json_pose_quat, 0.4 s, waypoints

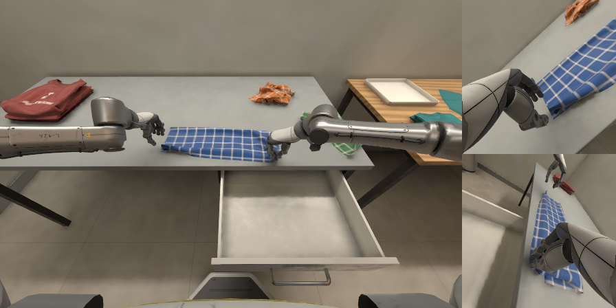R 588 -176 830, 0 1 -100, 33 94 1, 0, tips 17 41 135, 26 54 136, 6 55 137, -12 52 131. L 648 300 880, 5 -1 -100, -98 17 -5, 40, tips 14 -22 134, 25 -79 136, 6 -79 135, -11 -79 131. Base. Head 0 49. Camera 134 0 1366, 66 0 -75, 0 -100 0
{"right": {"position": [0.588, -0.176, 0.830], "rotation": [0.001, 0.168, 0.986, 0.005], "gripper": 0.000, "thumb": [0.017, 0.041, 0.135], "index": [0.026, 0.054, 0.136], "middle": [0.006, 0.055, 0.137], "ring": [-0.012, 0.052, 0.131]}, "left": {"position": [0.648, 0.300, 0.880], "rotation": [0.016, -0.644, 0.765, -0.019], "gripper": 0.040, "thumb": [0.014, -0.022, 0.134], "index": [0.025, -0.079, 0.136], "middle": [0.006, -0.079, 0.135], "ring": [-0.011, -0.079, 0.131]}, "base": [0.000, 0.000, 0.000], "head": [-0.001, 0.849]}

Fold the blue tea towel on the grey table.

{"right": {"position": [0.596, -0.178, 0.860], "thumb": [0.019, 0.057, 0.129], "index": [0.023, 0.045, 0.132], "middle": [0.006, 0.049, 0.134], "ring": [-0.012, 0.053, 0.131]}, "left": {"index": [0.025, -0.079, 0.135]}, "head": [0.000, 0.849]}
